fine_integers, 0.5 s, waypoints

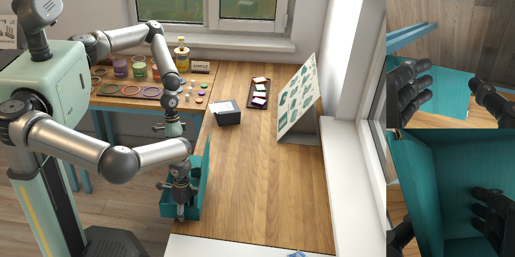R 509 -87 819, 0 4 -100, -1 100 4, 53, tips 0 -36 145, 23 34 147, 0 35 147, -23 35 147. L 425 217 844, 15 -22 -96, 3 98 -22, 46, tips 0 33 145, 23 -33 147, 0 -31 147, -23 -31 146. Base. Camera 742 -1016 1913, -16 79 -60, 98 17 -3
50857,-8716,81946,-135,31404,564,5267,0,-3569,14510,2303,3450,14668,0,3468,14671,-2303,3462,14672,42535,21685,84359,158,29652,-3337,4625,0,3271,14505,2303,-3264,14715,0,-3124,14662,-2303,-3137,14624,0,0,0

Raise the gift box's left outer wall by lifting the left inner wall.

50835,-8840,81050,-41,31468,148,5192,0,-3613,14514,2303,3765,14683,0,3299,14733,-2303,4064,14774,38122,24848,80531,802,26003,-3662,4628,0,3238,14500,2303,-3149,14713,0,-3140,14659,-2303,-3091,14606,0,8,-4
